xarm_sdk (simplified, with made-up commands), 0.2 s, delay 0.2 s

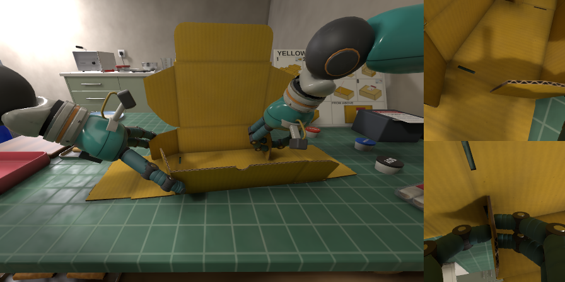R 552 -134 29, 48 13 -86, -4 99 13, 0, tips 0 -10 128, 12 4 131, -12 5 130. L 470 91 39, 38 -68 -63, -88 -47 -2, 126, tips 0 86 138, 12 -89 137, -12 -89 137. Base. Head 0 26. Camera 194 0 217, 90 0 -43, 0 -100 0
right.set_servo_cartesian([551.9, -133.7, 29.3, 171.7, 29.1, 178.3])
right.set_gripper_position(0)
right.move_thumb(0.0, -10.3, 128.0)
right.move_index(11.5, 4.4, 131.0)
right.move_middle(-11.5, 4.9, 129.9)
left.set_servo_cartesian([470.2, 91.1, 39.2, -177.8, -51.3, -63.4])
left.set_gripper_position(850)
left.move_thumb(0.0, 85.9, 138.0)
left.move_index(11.5, -88.7, 136.9)
left.move_middle(-11.5, -88.7, 137.0)
base.move(0.0, 0.0, 0.0)
head.move(0.0, 25.7)

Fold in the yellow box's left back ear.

right.set_servo_cartesian([548.5, -134.7, 12.9, 170.6, 27.6, 177.3])
right.move_thumb(0.0, 7.3, 116.0)
right.move_index(11.5, -10.5, 120.6)
right.move_middle(-11.5, -9.9, 120.9)
left.set_servo_cartesian([467.0, 89.1, 38.3, -177.8, -51.3, -64.3])
left.move_thumb(0.0, 82.1, 140.4)
left.move_index(11.5, -83.9, 139.4)
left.move_middle(-11.5, -86.0, 138.4)
base.move(-0.2, 0.0, 0.0)
head.move(0.1, 25.7)
